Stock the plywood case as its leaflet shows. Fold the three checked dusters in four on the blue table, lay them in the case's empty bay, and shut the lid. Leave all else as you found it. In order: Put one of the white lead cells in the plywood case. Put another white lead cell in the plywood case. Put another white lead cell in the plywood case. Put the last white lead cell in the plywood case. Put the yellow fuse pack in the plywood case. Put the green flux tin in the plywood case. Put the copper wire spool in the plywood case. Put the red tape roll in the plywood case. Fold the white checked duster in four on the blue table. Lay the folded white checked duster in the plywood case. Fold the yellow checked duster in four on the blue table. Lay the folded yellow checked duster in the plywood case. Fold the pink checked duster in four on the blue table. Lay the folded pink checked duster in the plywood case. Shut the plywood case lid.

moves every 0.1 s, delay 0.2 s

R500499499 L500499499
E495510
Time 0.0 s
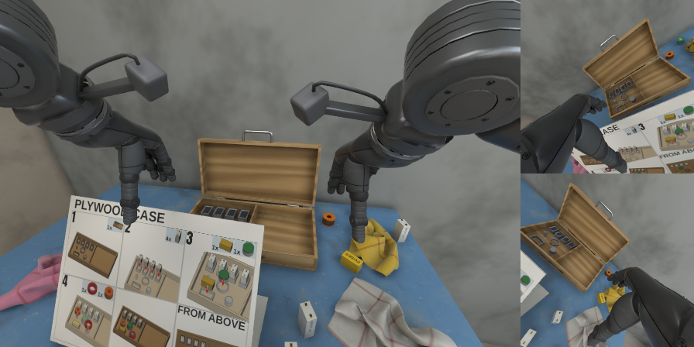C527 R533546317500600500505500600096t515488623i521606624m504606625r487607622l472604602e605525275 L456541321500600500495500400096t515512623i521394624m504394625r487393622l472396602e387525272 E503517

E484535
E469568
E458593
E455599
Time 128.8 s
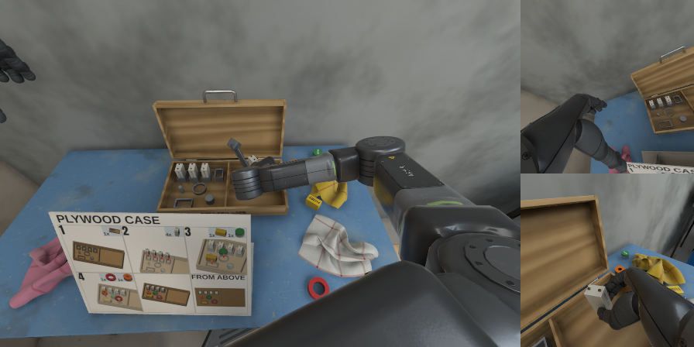C551 R497634368466576555585499553017t515529624i524561625m506561625r490542556l478542551e567582330 L412536320500600500537500407096t515512623i521394624m504394625r487393622l472396602e376535254 E478550

hold
R501500499
hold
hold
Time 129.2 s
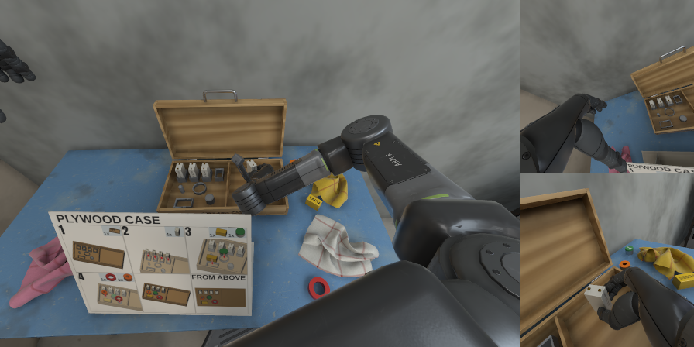C551 R496639369461567563585499553017t515529624i524561625m506561625r490542556l478542551e560573334 L412536320500600500537499407096t515512623i521394624m504394625r487393622l472396602e376535253 E478550

hold
hold
R501506499e496501500
R501514499501500500500e491502500
R501519499t502520494m500491497r499501499e488502500
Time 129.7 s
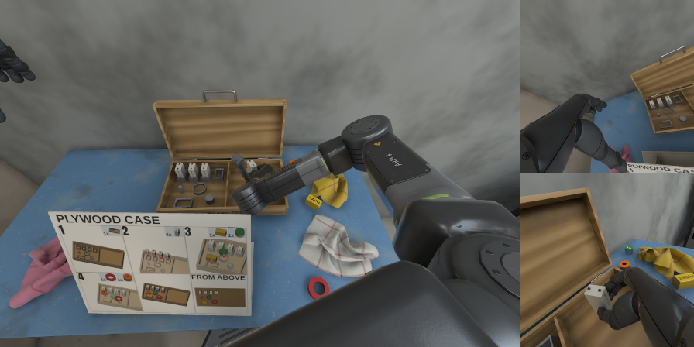C551 R496639369461568563585499553017t515529624i524561625m506561625r490542556l478542551e560573334 L412536320500600500537500407096t515512623i521394624m504394625r487393622l472396602e376535254 E478550

R501518499502500501500e488503500
R501514499e491503500
R501510499e494503500
R500506499e496501500
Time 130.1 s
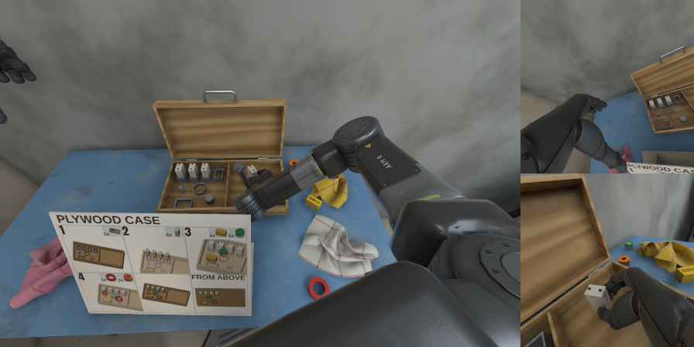C551 R496647369461566564585499553017t515529624i524561625m507561625r489543556l478542551e556574335 L412536320500600500537500407096t515512623i521394624m504394625r487393622l472396602e376535254 E478550

R501506499
hold
hold
hold
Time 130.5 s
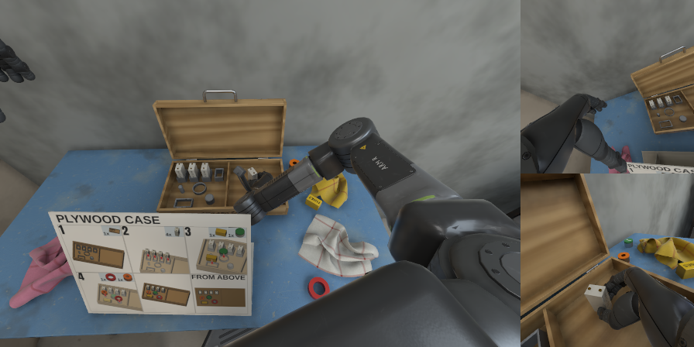C551 R496650369461566564585499553017t515529624i524561625m507561626r489543556l478542551e554575334 L412536320500600500537500407096t515512623i521394624m504394625r487393622l472396602e376535254 E478550

Rt501510498i499496499m499495498
Rt500499500i500499500m500499500
Ri500501500m500501500
Rt500499500i500502500m500502500
Rt500499500i500502500m500503500
Rt500498500i500503500m500503500
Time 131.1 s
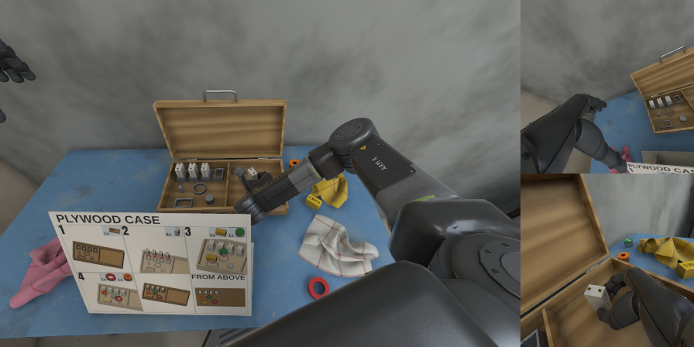C551 R496650369461566564585499553020t515527624i524562625m507562626r489543556l478542551e554575334 L412536320500600500537500407096t515512623i521394624m504394625r487393622l472396602e376535254 E478550

Rt500492500i500509500m500510500r500498504l501498502
Rt500488500i500514500m500514500r500499504l500499503
Ri500512500m500512500r500498507l501498505
hold
Rr500499505l500500503
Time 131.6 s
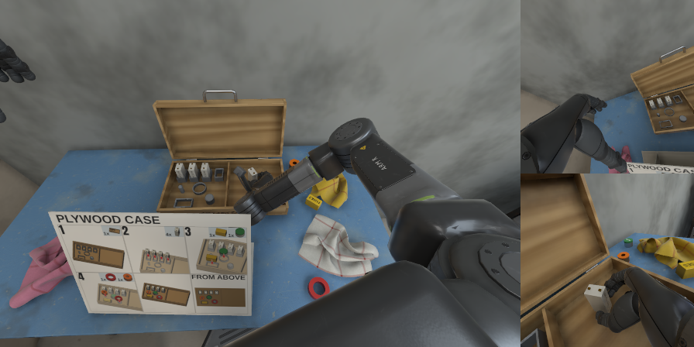C551 R496650369461566564585499553038t515519625i524572625m507573626r490541559l478540553e554575334 L412536320500600500537500407096t515512623i521394624m504394625r487393622l472396602e376535254 E478550

Ri500501500r500500502l500500503
Rr500500502l500500502
hold
Rl501500501
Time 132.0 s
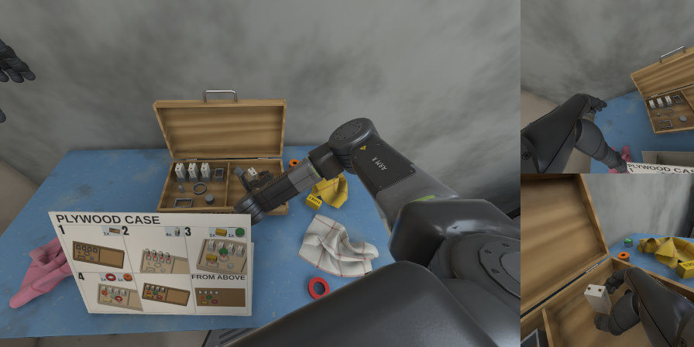C551 R496650369461566564585499553050t515514624i524579625m507579626r490540565l478539558e554575334 L412536320500600500537500407096t515512623i521394624m504394625r487393622l472396602e376535254 E478550

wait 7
R503494495
R506489490
R508486488
R508485488
R507484490499500499500
